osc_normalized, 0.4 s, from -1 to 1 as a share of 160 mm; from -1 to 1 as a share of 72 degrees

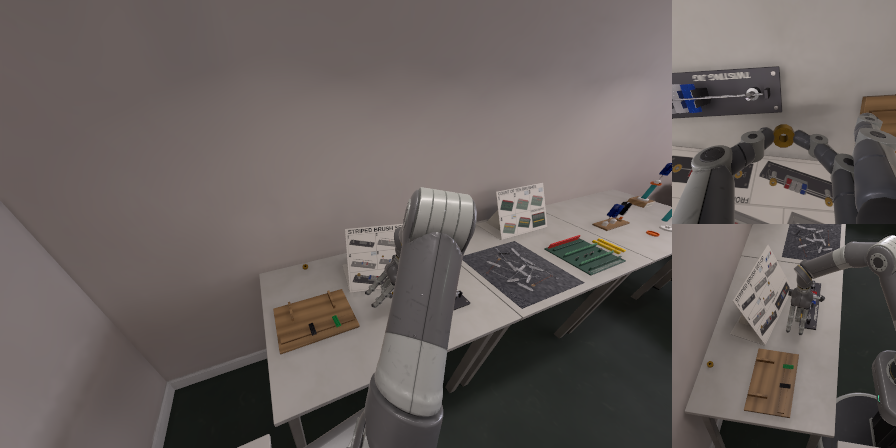R 455 -380 110, 1 0 -100, 23 97 0, 23, tips 0 -25 175, 30 103 173, 0 22 177, -30 108 170. Camera 19 116 850, 75 -38 -55, -45 -89 0

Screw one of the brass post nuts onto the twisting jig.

[-0.308, -0.248, -0.056, 0.000, 0.003, 0.072, 0.89, 0.000, 0.000, 0.000, 0.000, 0.000, 0.000, 0.000, 0.000, 0.000, 0.000, 0.000, 0.000]
